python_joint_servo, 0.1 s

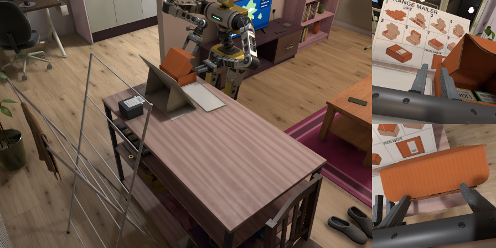R joints 102 11 -101 128 62 -94 119, 363 -2 1047, 59 -2 -81, -2 -100 0, 100. L joints 49 50 -111 129 -56 -88 109, 399 152 975, 100 -9 -3, -9 -100 2, 25. Torso joints 473. Base. Camera 1604 1644 2058, -46 -63 -63, -80 60 -1
right.servo_j([1.774, 0.199, -1.760, 2.231, 1.083, -1.634, 2.080])
right.gripper.move(0.100)
left.servo_j([0.854, 0.880, -1.938, 2.253, -0.971, -1.537, 1.910])
left.gripper.move(0.025)
torso.move(0.473)
base.move(0.000, 0.000, 0.000)

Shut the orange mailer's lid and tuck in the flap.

right.servo_j([1.773, 0.200, -1.760, 2.231, 1.082, -1.632, 2.079])
left.servo_j([1.059, 1.101, -1.956, 2.275, -0.850, -1.048, 1.966])
